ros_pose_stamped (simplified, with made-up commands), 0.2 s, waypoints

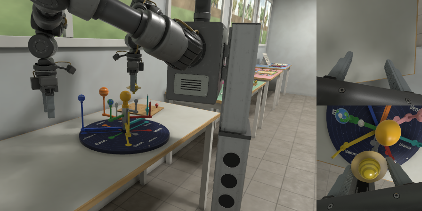R 344 -24 256, 0 0 -100, 30 -95 0, 66. L 474 371 231, 0 0 -100, -77 64 0, 65. Base. Camera -93 995 469, 29 -92 -26, -95 -30 3
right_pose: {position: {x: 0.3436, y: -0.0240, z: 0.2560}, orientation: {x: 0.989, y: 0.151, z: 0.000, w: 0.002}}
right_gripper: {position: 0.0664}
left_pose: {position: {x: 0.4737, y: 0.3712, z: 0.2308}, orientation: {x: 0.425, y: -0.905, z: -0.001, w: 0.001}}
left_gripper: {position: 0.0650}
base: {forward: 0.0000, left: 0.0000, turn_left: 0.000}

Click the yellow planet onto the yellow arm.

right_pose: {position: {x: 0.3253, y: 0.0331, z: 0.2560}, orientation: {x: 0.988, y: 0.153, z: -0.002, w: 0.000}}
right_gripper: {position: 0.0543}
left_pose: {position: {x: 0.4737, y: 0.3719, z: 0.2310}, orientation: {x: 0.425, y: -0.905, z: -0.001, w: 0.001}}
